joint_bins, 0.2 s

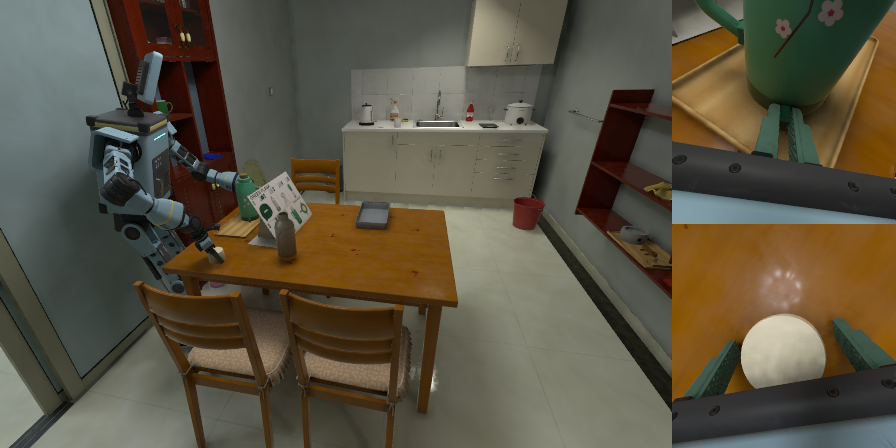R joints 78 72 -118 107 -142 25 45, 367 -390 770, 38 16 -91, 39 -92 0, 102. L joints 38 21 -30 57 -83 70 -98, 479 131 774, 4 -88 -47, -100 -5 0, 11. Torso joints 504. Base. Camera 728 -1796 1564, 13 89 -44, 99 -16 -3

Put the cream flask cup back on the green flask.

128 128 128 128 128 128 128 144 128 128 128 128 128 128 128 0 128 128 128 128
